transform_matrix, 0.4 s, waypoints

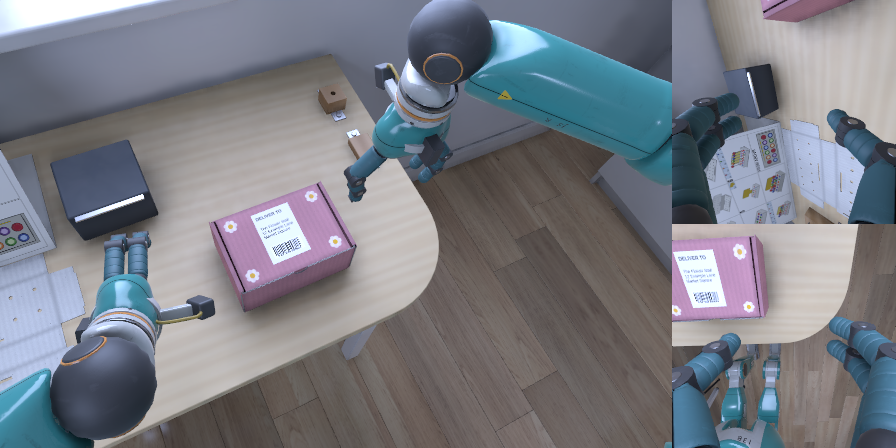R 576 -174 218, 4 0 -100, 5 -100 0, 80, tips 0 -49 146, 12 48 147, -12 48 147. L 573 154 170, 65 -9 -76, -74 18 -65, 79, tips 0 49 145, 12 -48 147, -12 -47 146. Base. Camera 309 84 746, 39 -28 -88, -41 -91 11
right matrix: 0.998 0.052 0.042 0.576 0.052 -0.999 -0.002 -0.174 0.041 0.004 -0.999 0.218; gripper: 0.080; thumb: 0.000 -0.049 0.146; index: 0.012 0.048 0.147; middle: -0.012 0.048 0.147
left matrix: -0.192 -0.738 0.647 0.573 -0.980 0.175 -0.091 0.154 -0.046 -0.651 -0.757 0.170; gripper: 0.079; thumb: 0.000 0.049 0.145; index: 0.012 -0.048 0.147; middle: -0.012 -0.047 0.146
base: 0.000 0.000 0.000

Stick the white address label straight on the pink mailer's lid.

done
